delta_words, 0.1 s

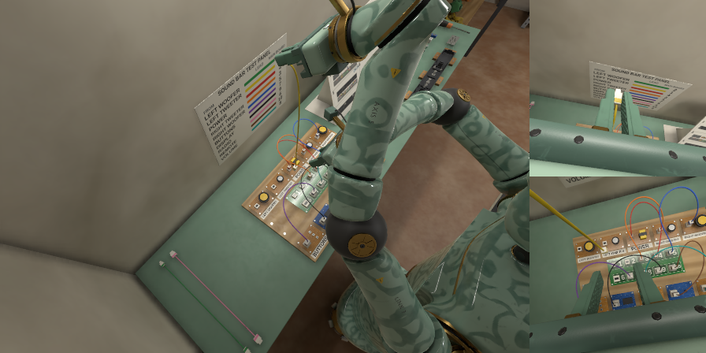R 119 579 381, -39 87 31, 63 0 78, 44. L 21 286 416, -66 54 53, 63 1 78, 11. Base. Camera 869, -6 87 49, 100 6 0

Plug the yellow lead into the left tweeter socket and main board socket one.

R near 1 L right 5 away 6 tipaway 0 close 11 B500500500
